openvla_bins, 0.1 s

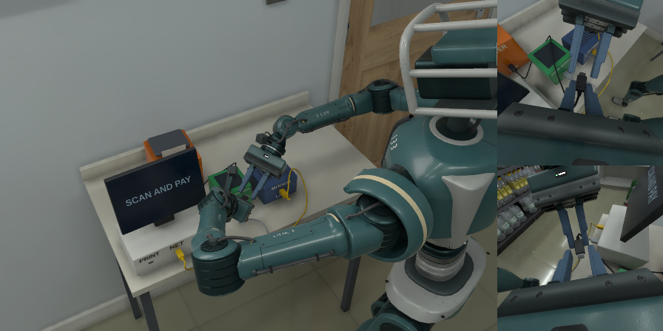R -1 72 1406, -50 86 -15, -85 -45 27, 30. L -20 100 1388, 28 2 96, 86 43 -26, 17. Base. Camera 1182, -2 -73 -68

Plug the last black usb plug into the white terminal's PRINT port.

134 118 130 126 128 128 69 125 129 128 128 125 126 0 128 128 128
